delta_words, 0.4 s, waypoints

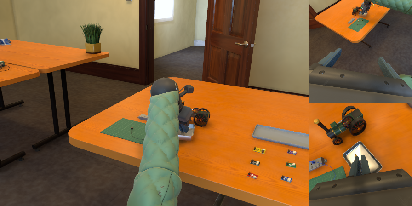R 113 440 909, 37 81 45, 78 0 -63, 8. L -546 228 786, 76 60 23, 4 31 -95, 110. Camera 466, 1 35 93, 100 -1 0

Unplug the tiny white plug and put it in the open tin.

R left 1 up 4 near 2 tipaway 0 open 13 L right 0 tipaway 0
